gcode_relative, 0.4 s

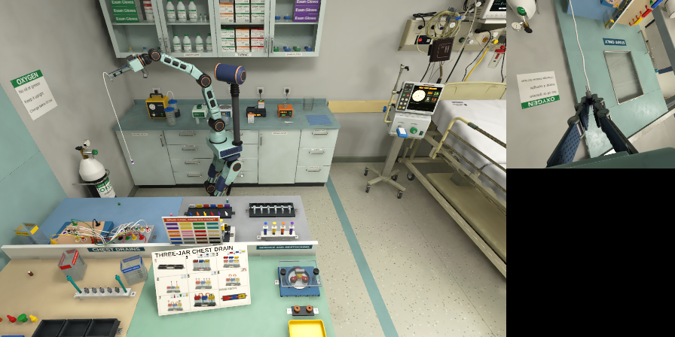R 656 -6 1640, 95 -1 -31, 1 100 -1, 9. Base. Camera 699 1719 2056, -41 -70 -59, -86 51 0

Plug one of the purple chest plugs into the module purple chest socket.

G91 G1 X0.0 Y0.0 Z0.0 A0.0 B0.0 C0.0 S0.0
M100 (base) 61.9 -43.4 0.8
